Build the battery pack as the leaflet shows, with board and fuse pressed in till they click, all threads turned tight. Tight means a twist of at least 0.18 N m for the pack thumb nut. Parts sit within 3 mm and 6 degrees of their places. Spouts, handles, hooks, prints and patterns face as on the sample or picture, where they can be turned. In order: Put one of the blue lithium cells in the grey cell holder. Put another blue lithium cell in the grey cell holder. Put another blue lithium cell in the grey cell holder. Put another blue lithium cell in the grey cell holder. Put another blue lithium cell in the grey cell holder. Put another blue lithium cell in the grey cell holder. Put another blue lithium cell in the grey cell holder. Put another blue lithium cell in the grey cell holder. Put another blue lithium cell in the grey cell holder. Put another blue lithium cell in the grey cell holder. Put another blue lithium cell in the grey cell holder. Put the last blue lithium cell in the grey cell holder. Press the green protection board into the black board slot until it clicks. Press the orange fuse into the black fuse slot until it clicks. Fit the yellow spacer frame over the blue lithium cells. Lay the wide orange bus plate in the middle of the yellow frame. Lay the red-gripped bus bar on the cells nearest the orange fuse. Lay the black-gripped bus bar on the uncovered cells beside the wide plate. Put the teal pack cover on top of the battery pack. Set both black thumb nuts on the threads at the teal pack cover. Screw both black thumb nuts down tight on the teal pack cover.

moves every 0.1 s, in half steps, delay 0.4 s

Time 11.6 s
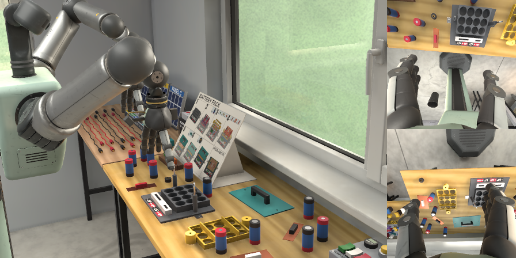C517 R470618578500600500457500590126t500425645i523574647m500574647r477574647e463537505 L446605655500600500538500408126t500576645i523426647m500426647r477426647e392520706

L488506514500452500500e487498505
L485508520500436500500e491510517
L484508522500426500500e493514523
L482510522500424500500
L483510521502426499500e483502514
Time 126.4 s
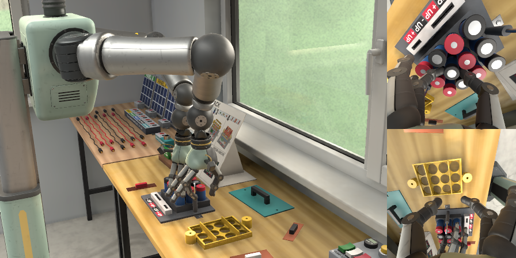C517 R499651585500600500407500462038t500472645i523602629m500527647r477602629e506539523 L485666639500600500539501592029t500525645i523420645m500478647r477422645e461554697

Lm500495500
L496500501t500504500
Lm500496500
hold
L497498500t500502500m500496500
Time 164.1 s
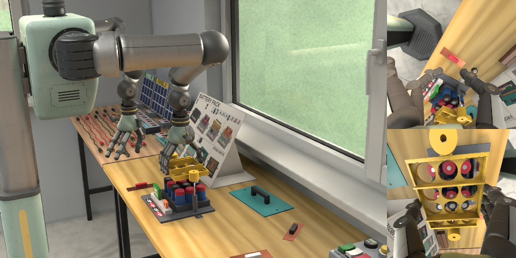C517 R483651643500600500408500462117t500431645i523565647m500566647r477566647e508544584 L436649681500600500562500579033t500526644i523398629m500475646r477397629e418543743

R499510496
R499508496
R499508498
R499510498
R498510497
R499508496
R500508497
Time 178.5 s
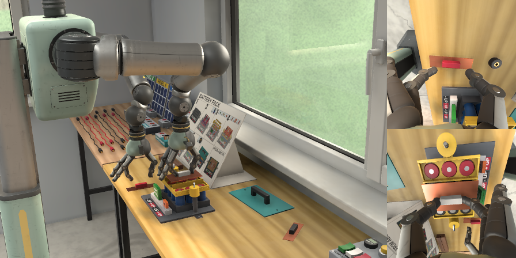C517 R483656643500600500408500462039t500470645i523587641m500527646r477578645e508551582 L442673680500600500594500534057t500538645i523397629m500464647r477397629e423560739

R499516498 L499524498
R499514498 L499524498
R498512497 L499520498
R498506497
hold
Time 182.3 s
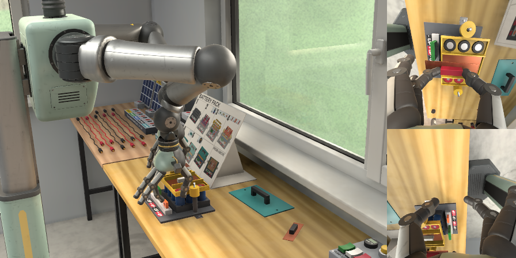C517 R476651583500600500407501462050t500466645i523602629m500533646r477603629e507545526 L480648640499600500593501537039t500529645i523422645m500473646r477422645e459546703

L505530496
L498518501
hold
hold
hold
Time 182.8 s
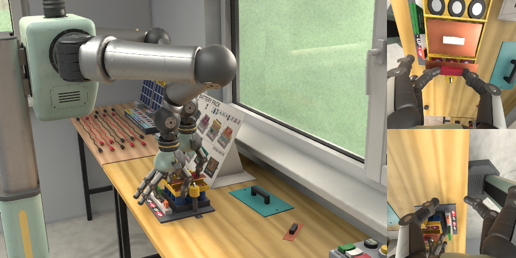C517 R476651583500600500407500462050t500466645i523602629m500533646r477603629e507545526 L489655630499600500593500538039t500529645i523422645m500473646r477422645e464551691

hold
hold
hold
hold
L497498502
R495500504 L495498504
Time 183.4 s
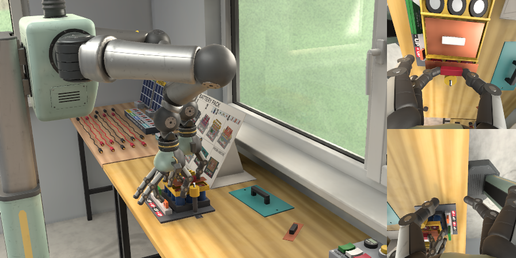C517 R476651583500600500407500462050t500466645i523602629m500533646r477603629e507545526 L489656630500600500593500538039t500529645i523422645m500473646r477422645e464552691

hold
R497498502 L497498502
hold
R498498501
hold
L499506498
L500514497500498500500
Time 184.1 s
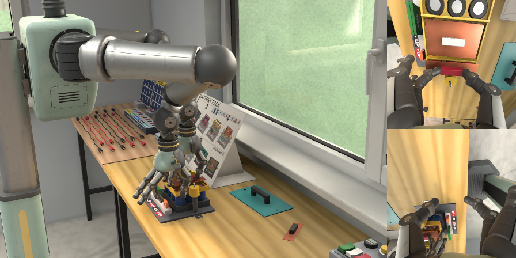C517 R476651583500600500407500462049t500466645i523602629m500533646r477603629e508546527 L489656631500600500593500538039t500529645i523422645m500473646r477422645e463552691

L499518498
L498516501
L498514501
L497512500
L496506501
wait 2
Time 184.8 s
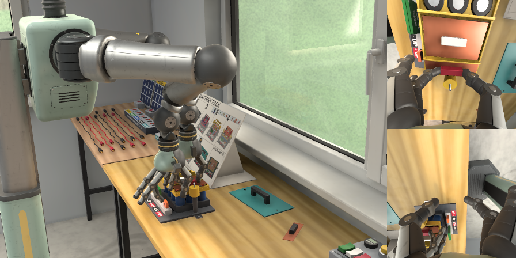C517 R476651583500600500407500462050t500466645i523602629m500533646r477603629e508546527 L489660630500600500592500538039t500529645i523422645m500473646r477422645e464555690

hold
Lt500494499m500509498
Lt500499500m500501500
Lt500501500m500499500
hold
Lt500501500m500499500
Lt500502500i500498499r500498499
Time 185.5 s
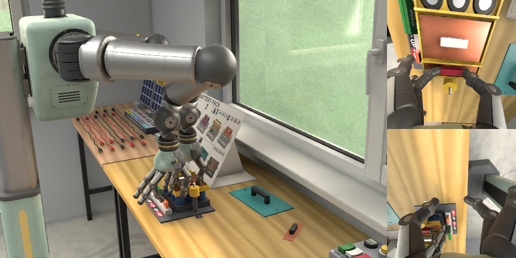C517 R476651583500600500407500462050t500466645i523602629m500533646r477603629e508546527 L489661630500600500592500538039t500529645i523422645m500472646r477422645e463556690

Lt500504500m500497500
hold
Li500496498r500496498
Li500488494r500489494
R504498502500498500500 L498492501i500483490r500487492
R517498502500496500500 L498478501i500485490r500484490
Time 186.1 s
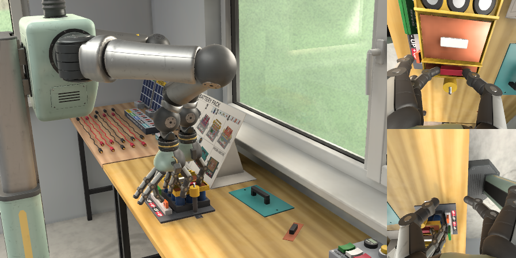C517 R476651583500600500407500462050t500466645i523602629m500533646r477603629e508546527 L489661630500600500592500538046t500532645i523421644m500469647r477421644e463556690

R538496503500490500500 L491464512i500489492r500489493
R565496505500482500500 L480456533i500492494
R588496505500478500500 L467462561r500494496e481464560
R603494506500474500500 L452476588i500498498r500495496e465470586
R611494509500472500500 L442486604i500498498
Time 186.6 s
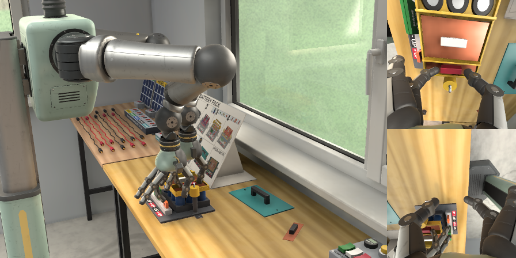C517 R479651584500600500408500460050t500466645i523602629m500533646r477603629e507545525 L489658630500600500592500538049t500534645i523404635m500468647r477406635e463553692

R613494508500470500500e504484512 L439492611
R613494508500470500500e509484521 L439494611
R612494507500470500500e512488531 L440492608i500497497
R613494505500470500500e514490535 L440492608
R612494507502472499500e514496545 L440494608
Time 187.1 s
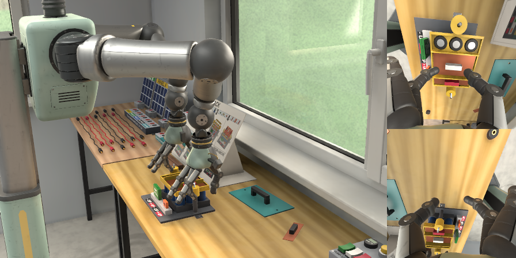C517 R506650585500600500420500440050t500466645i523602629m500533646r477603629e506540522 L478651651500600500592500538049t500534645i523400631m500468647r477398630e452546715

R605494507500474497500e515496549 L442494604502500499500i500497497
R596494506500474497500e515498555 L447494597
R575496505500480500500 L458494576
R550498502500488500500 L471496551
R526498500500492497500 L484498525
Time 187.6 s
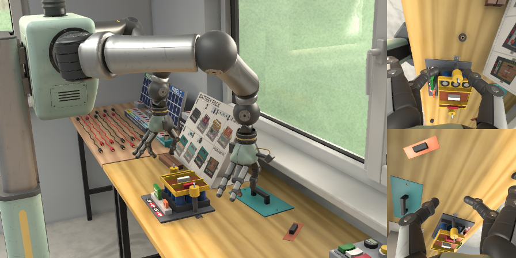C517 R538649587499600500440500420050t500466645i523602629m500533646r477603629e509538532 L461649681500600500592500538049t500534645i523400631m500468647r477398629e426542739

R509498498 L493498508
hold
hold
hold
hold
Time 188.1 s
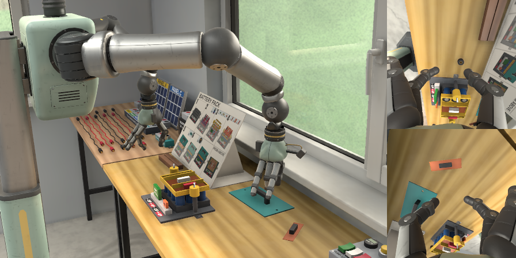C517 R553649589500600500452500412050t500466645i523602629m500533646r477603629e511538540 L453649696501600500592499538049t500534645i523400631m500468647r477398629e412541746

hold
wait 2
B503497500
B513490501
L503500498 B523482502
B528478502
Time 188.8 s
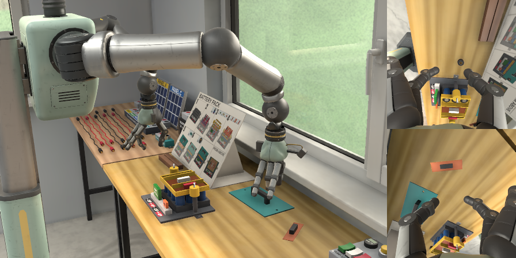C517 R554649589500600500452500412050t500466645i523602629m500533646r477603629e511538540 L453649696500600500592499538049t500534645i523400631m500468647r477398629e412541746

B525481501
R499500496 B514490500
hold
L478494504
hold
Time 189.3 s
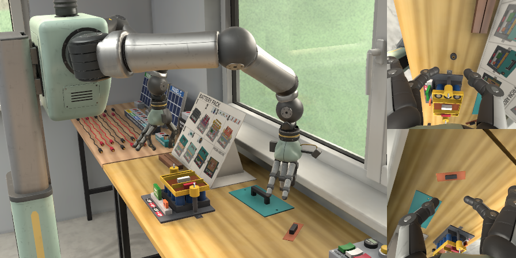C517 R568650585500600500452500412050t500466645i523602629m500533646r477603629e525538537 L468649693500600500592500539049t500534645i523400631m500468647r477398629e426541742

hold
hold
hold
hold
hold
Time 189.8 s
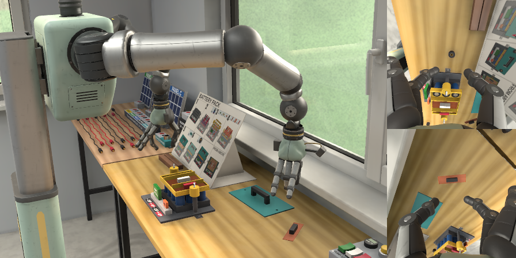C517 R566648586501600500453500412050t500466645i523602629m500533646r477603629e525538536 L465648693501600500592499539049t500534645i523400631m500468647r477398629e426541742

hold
R496510498t500499500m500502500 L494484505
R498530497t500496500m500504500 L491470512
R496554495 L477454526
R496572495 L464442538500502500500
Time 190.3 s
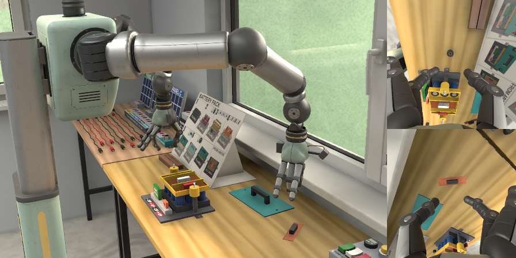C517 R568648585500600500452500412050t500466645i523602629m500533646r477603629e525538536 L467649692501600500592499539049t500534645i523400631m500468647r477398629e426541742

R495576497 L466452534
R496574498 L476468524498502501500
R499556498502502499500 L489486511
R499538498 L497496502
R499516498
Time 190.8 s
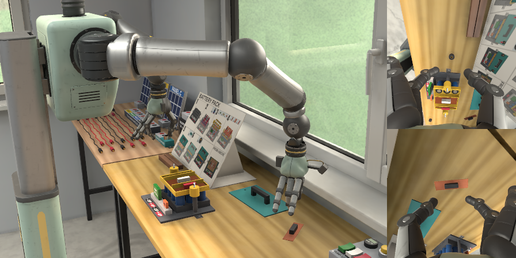C517 R567664584500600500453500412056t500462645i523602629m500536646r477603629e526547540 L461637700501600500592499538049t500534645i523400631m500468647r477398629e412536746

R499504498 L499498498
hold
hold
hold
hold
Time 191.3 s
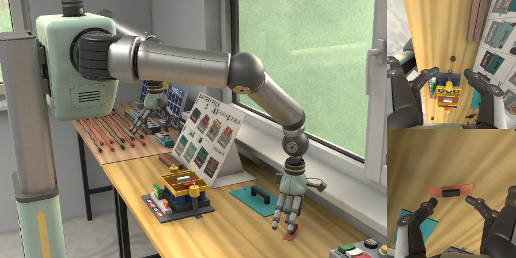C517 R567673584500600500452500412057t500462645i523602629m500536646r477603629e526553542 L460635701500600499593500537049t500534645i523400631m500468647r477398629e409536746

hold
hold
R498496497
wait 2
R499500498
hold
R499500498
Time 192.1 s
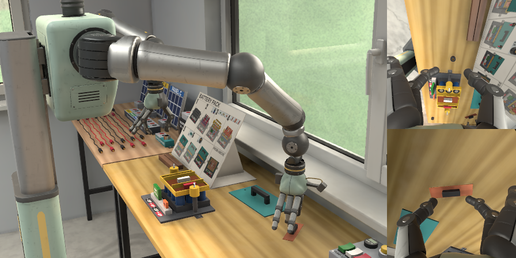C517 R567673584500600500452500412057t500462645i523602629m500536646r477603629e526553542 L460635701500600500593500537049t500534645i523400631m500468647r477398629e409536746

R500508500498498501500
R500518500498496501500
R500526500
R500526497
R498524497
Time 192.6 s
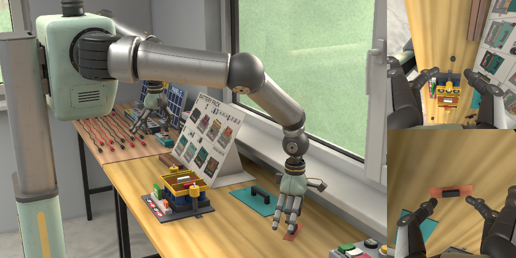C517 R567674584500600500452500412057t500462645i523602629m500536646r477603629e526554543 L459635701500600500593500537049t500534645i523400631m500468647r477398629e409536746

R499520498
R497512500
hold
hold
Rt500502500m500499500
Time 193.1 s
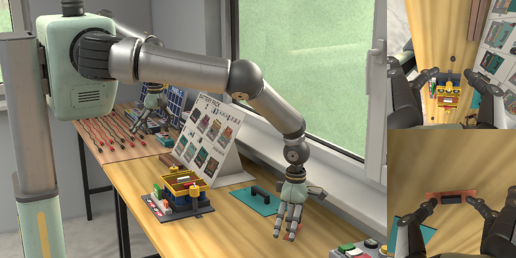C517 R568681584500600500454499411057t500462645i523602629m500536646r477603629e525559546 L460635701500600500593500537049t500534645i523400631m500468647r477398629e409536746

Rt500505500m500495500
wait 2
Rt500505500m500495500
hold
Rt500505500m500495500
Rt500504500m500496500
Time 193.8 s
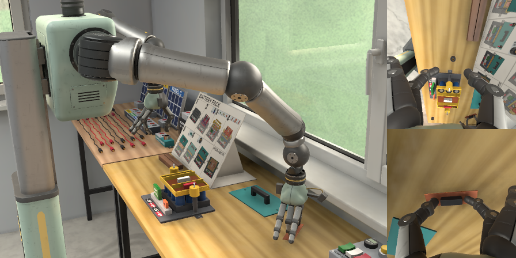C517 R568681584500600500453500411047t500467645i523602629m500531646r477603629e525559546 L459635701500600500593500537049t500534645i523400631m500468647r477398629e409536746

Rt500504500m500496500
Rt500501500m500497500
Rt500505499i500497503m500491498r500497503
Rt500509498i500494505m500485496r500494505
R499498498t500511497i500494505m500484495
R499486498t500512497i500494505m500483495r500494505
R497470500i500494505r500494505
R495446504i500493505r500493505
R486426511500502500500i500493505r500493505
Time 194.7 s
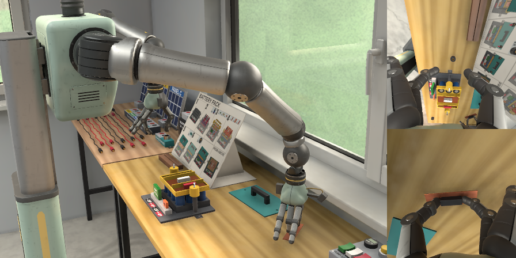C517 R568681584500600500453500411039t500470645i523598633m500527646r477598633e525559546 L459635701500600500593500537049t500534645i523400631m500468647r477398629e409536746

R465424527500508500500i500493504r500493504
R442434546500512500500i500493504r500493504
R423452560500516500500e504476505
R412468569500520500500i500494503r500494503e506484523
R407474575498520501500i500495503r500494503e504496535
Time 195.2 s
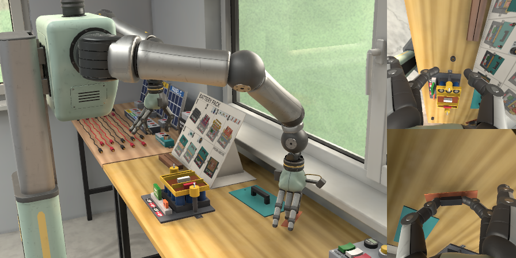C517 R564667587500600500451500413039t500470644i523589640m500527646r477589639e526549541 L460635701500600500593500537049t500534645i523400631m500468647r477398629e409536746

R405476577498520501500e504504540
R405478574500522500500i500496501r500495502e504506548
R408476574500522500500i500499500
R405476574501520502500
R405476574501520502500i500499500
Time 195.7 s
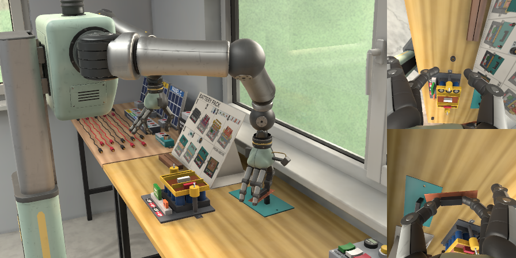C517 R540658606500600499436499423039t500470644i523581644m500527646r477581644e527546545 L459636701500600500593500537049t500534645i523400631m500468647r477398629e409536746

R407476575500522500500
R407476573500522500500
R405476574500520500500e485494591
R407476575500520500500e478478598
R405476574500522500500e470474605
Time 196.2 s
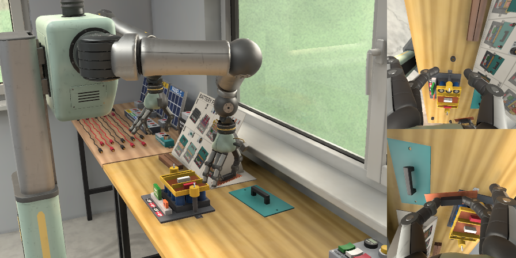C517 R515651627500600500422500437039t500470644i523578645m500527646r477577645e526547562 L459635701500600500593500537049t500534645i523400631m500468647r477398629e409536746

R407476573501522502500e464472600 Le503498500
R420488563501518502500e464488584
R433504550500514500500
R452524533500510500500
R472536519503506500500
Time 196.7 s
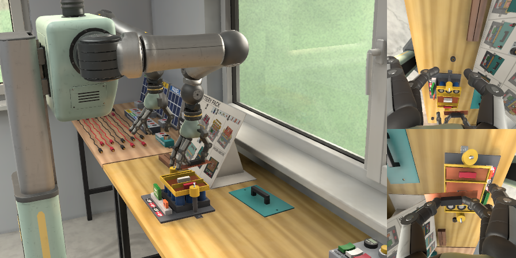C517 R489645647500600500411500454039t500470644i523578645m500527646r477577645e519542588 L459635702500600499593500537049t500534645i523400631m500468647r477398629e409536746

R489540506
R497532500500502500500
R499516498
R499504498
hold
